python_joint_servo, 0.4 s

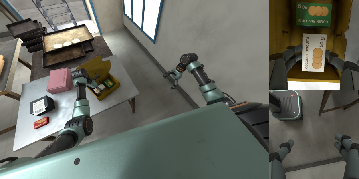R joints 7 44 97 58 -101 8, 443 -402 132, -1 23 -97, 100 0 -1, 100, tips 0 -59 146, 12 58 147, -12 58 147. L joints 28 -4 72 8 -93 32, 591 163 67, 11 -19 -97, -87 -50 0, 51, tips 0 33 145, 12 -34 147, -12 -34 146. Torso joints 791. Base. Camera 118 -20 736, 49 -14 -86, -28 -96 0
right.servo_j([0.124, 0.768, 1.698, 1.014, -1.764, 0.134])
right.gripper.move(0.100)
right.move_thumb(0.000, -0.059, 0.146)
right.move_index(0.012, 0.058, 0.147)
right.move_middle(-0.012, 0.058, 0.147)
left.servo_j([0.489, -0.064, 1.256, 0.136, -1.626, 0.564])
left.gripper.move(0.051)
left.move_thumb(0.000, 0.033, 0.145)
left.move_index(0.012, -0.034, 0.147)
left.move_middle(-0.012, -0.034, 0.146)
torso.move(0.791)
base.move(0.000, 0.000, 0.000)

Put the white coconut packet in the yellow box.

right.move_thumb(0.000, -0.058, 0.146)
left.servo_j([0.485, -0.059, 1.132, 0.141, -1.496, 0.544])
left.gripper.move(0.036)
left.move_thumb(0.000, 0.030, 0.145)
left.move_index(0.012, -0.032, 0.147)
left.move_middle(-0.012, -0.032, 0.146)
